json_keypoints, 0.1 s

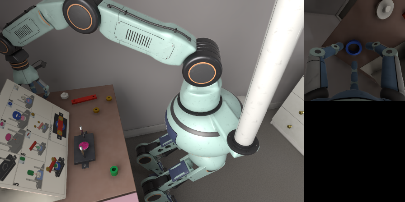R 587 -249 47, -1 0 -100, -34 94 1, 63, tips 0 -39 146, 34 20 147, -34 20 147. Base. Camera 247 471 610, -20 -72 -67, -97 22 5
{"arm": {"points": [588.0, -249.2, 167.0, 601.4, -287.8, 46.7, 573.0, -209.5, 47.2], "thumb": [0.0, -39.4, 146.4], "index": [34.5, 19.7, 146.5], "middle": [-34.5, 19.9, 146.6]}, "base": [0.0, 0.0, 0.000]}

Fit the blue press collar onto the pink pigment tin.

{"arm": {"points": [589.8, -250.0, 165.4, 604.2, -289.1, 45.3, 575.9, -210.3, 45.5], "thumb": [0.0, -39.5, 146.4], "index": [34.0, 19.8, 146.6], "middle": [-34.5, 20.2, 146.6]}}
